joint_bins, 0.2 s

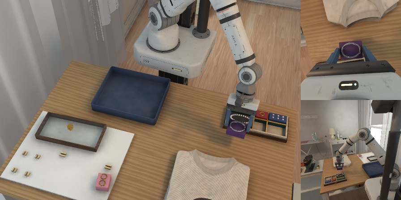R joints -56 34 102 -27 33 79, 440 456 101, 34 5 -94, -2 -100 -5, 72. Torso joints 452. Base. Camera 1380 476 1248, -61 -25 -75, -38 92 0

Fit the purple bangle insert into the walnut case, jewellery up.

107 139 109 123 144 141 153 128 128 128 128
